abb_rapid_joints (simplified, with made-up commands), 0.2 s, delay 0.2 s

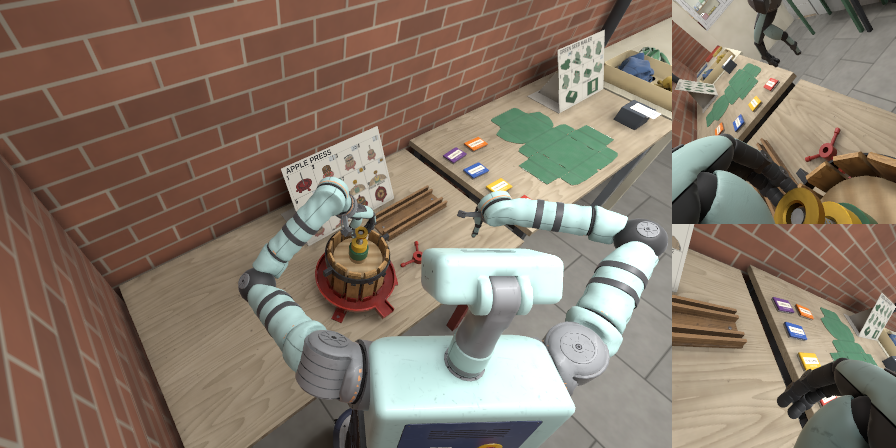R joints 105 71 -91 116 93 -93 123, 530 -218 244, 0 0 -100, 92 -38 0, 59, tips 13 3 104, 18 75 105, 4 75 105. L joints 60 47 -17 113 117 -115 39, 475 134 285, 0 0 -100, -50 87 0, 33, tips 13 -15 104, 18 -61 106, 4 -60 105. Torso joints 219. Base. Camera -179 249 1092, 64 -4 -76, -3 -100 3
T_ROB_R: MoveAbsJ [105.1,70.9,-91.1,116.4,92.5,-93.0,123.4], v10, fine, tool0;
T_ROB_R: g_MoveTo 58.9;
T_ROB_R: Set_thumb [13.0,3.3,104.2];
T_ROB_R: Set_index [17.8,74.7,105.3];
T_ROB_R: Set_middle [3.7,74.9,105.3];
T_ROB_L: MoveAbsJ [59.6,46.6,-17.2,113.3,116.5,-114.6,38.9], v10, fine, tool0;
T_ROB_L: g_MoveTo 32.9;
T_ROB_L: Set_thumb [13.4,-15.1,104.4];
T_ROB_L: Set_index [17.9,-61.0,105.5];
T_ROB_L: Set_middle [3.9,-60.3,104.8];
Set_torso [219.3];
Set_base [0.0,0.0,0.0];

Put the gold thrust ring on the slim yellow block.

T_ROB_R: MoveAbsJ [105.1,70.8,-91.1,116.4,92.5,-93.0,123.5], v10, fine, tool0;
T_ROB_R: g_MoveTo 59.1;
T_ROB_R: Set_thumb [13.0,3.1,104.2];
T_ROB_R: Set_index [17.8,74.9,105.3];
T_ROB_R: Set_middle [3.7,75.1,105.3];
T_ROB_L: MoveAbsJ [58.5,45.9,-16.8,113.7,115.7,-114.9,38.7], v30, fine, tool0;
T_ROB_L: g_MoveTo 18.1;
T_ROB_L: Set_thumb [13.9,-29.0,101.8];
T_ROB_L: Set_index [16.3,-49.7,103.4];
T_ROB_L: Set_middle [3.4,-54.9,104.2];
Set_base [0.0,-0.1,0.0];
